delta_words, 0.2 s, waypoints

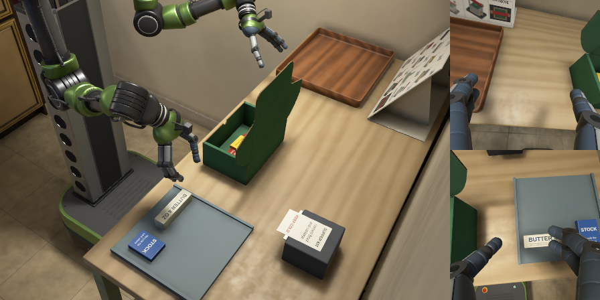R -77 832 774, 37 87 -31, -54 -6 -84, 66, tips 0 -42 145, 12 41 146, -12 42 147. L 176 819 1277, 59 66 -46, -55 -9 -83, 126, tips 0 75 145, 12 -74 147, -12 -74 147. Base. Camera 1830, 2 70 71, 100 -3 0

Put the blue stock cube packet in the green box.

R left 39 down 15 near 52 tipaway 0 open 1t500500500i500500500m500500500 L right 0 tipaway 0 B500500500
